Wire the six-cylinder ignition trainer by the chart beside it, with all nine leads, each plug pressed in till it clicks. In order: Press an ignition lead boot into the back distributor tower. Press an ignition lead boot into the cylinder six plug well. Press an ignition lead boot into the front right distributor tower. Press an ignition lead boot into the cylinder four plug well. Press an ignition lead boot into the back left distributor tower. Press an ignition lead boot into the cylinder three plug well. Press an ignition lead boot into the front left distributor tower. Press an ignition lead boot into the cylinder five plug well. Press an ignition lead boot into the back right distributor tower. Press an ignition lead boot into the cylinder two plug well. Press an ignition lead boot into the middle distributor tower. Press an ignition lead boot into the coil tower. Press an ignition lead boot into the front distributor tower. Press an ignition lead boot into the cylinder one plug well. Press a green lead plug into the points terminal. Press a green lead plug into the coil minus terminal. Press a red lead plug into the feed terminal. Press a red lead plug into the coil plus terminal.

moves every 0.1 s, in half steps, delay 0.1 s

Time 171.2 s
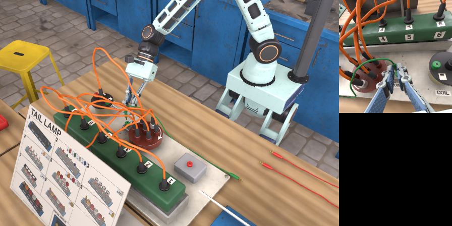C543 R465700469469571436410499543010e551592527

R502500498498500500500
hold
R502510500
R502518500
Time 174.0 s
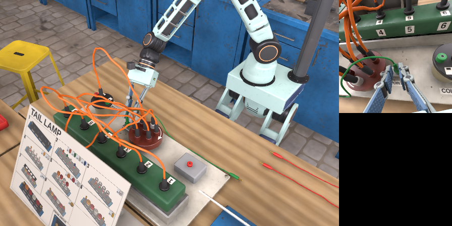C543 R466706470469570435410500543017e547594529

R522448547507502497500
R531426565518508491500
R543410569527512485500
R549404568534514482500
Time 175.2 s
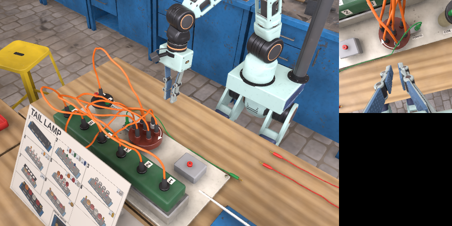C543 R506682464494600494426500567017e578582519

R579522402528518470500
R578522404528516470500e437552409
R578522404526516468500
R578524404524518466500
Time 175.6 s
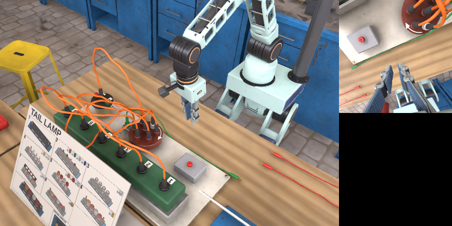C543 R523686443516597515435499576017e565591500

R578528404522518465500
R578530406521516465500
R579536411521516465500
R578548417521518465500
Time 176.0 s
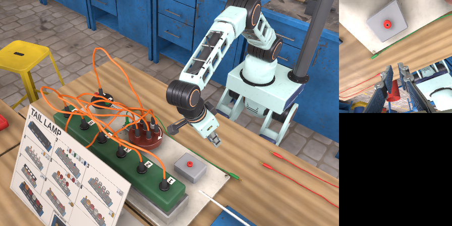C543 R540692422543586528445500584017e555610479

R568556437516516468500
R551560466511512475500
R528544489503508484500
R511522498
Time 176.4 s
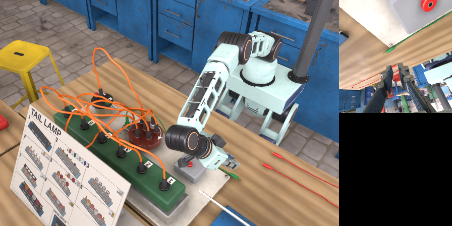C543 R553703412561572533453499588017e550631464

R500504500498502500500
hold
hold
R493480507500518500500
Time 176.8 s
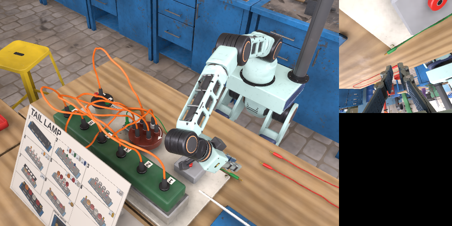C543 R554705412563571532454500589017e549632464

R485456516500538500500
R477436526498550500500
R472432530498558500500
R467448539500560500500
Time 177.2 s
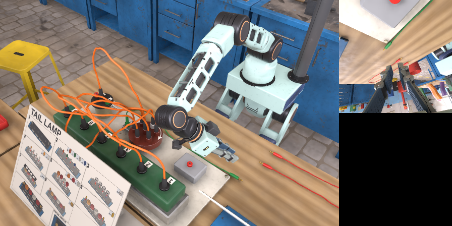C543 R550693416570571509487501599017e548615479

R459472546500562500500
R464514540500562500500
R474552532500560500500
R487572518500558498500
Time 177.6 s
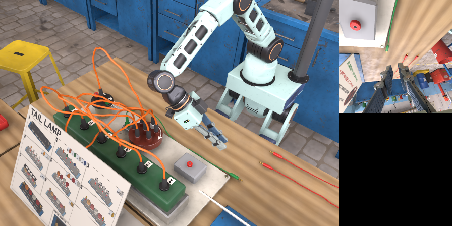C543 R543693424568571480528501596017e550604492

R497576508500558500500
R506564499502544502500
R511550496502528502500
R507528495502512500500
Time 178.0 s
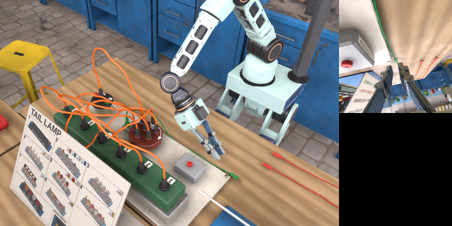C543 R543709425555570455562501578017e551599498

R502510498500504500500
hold
hold
R528502481502498500500
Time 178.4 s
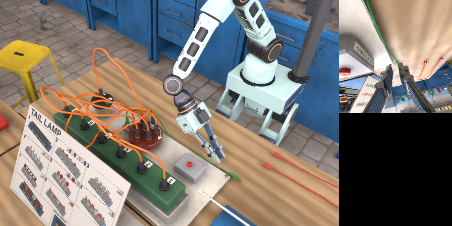C543 R543710425554570454564501577017e551599498

R556506459502496500500
R570514450500494500500
R561520454
R542530469500498500500
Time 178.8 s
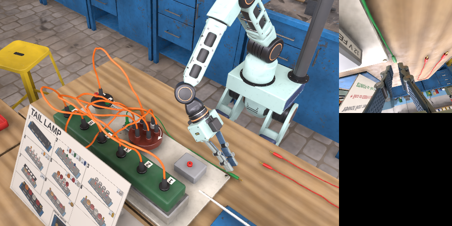C543 R555713416556571456561500579017e553600495

R523534484
R507530493
R502518498
R500510500
